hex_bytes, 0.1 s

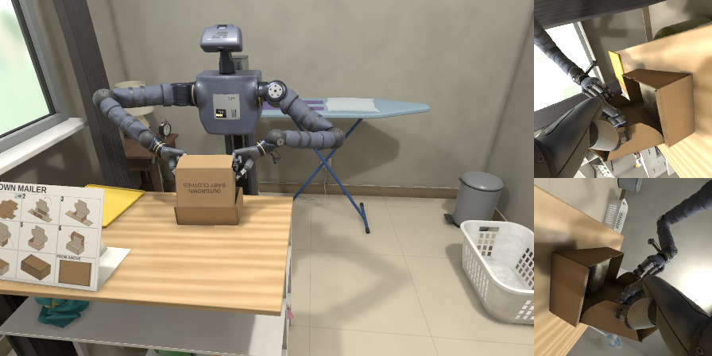R -340 586 1131, 27 43 -86, 94 9 34, 0, tips 17 40 124, 24 56 126, 6 52 124, -10 43 56, -22 42 51. L -139 586 1121, -36 43 -83, 90 -9 -43, 0, tips 16 -40 125, 24 -55 127, 6 -52 125, -11 -43 56, -22 -42 51. Base. Camera 745, -2 47 88, 100 3 0

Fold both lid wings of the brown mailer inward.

86E8277E782272D7B8FFE7EB7F580080080080080D80F8098008008008008008008717D27DA7D9730845FFF800800800800800800800800800800800800800800800800800800
